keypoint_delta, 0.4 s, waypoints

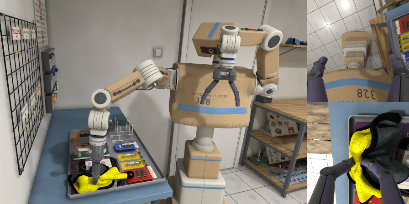R -187 514 675, -6 99 -9, -35 6 94, 4, tips 0 -10 145, 0 11 146. L 295 227 840, 0 100 0, -100 0 -1, 126, tips 0 75 146, 0 -74 147. Base. Camera 566, 2 28 96, 100 -7 0

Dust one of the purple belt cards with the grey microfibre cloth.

R570505539498501505501501497t500525486i500464477 L500500501500500499500500499 B500500500
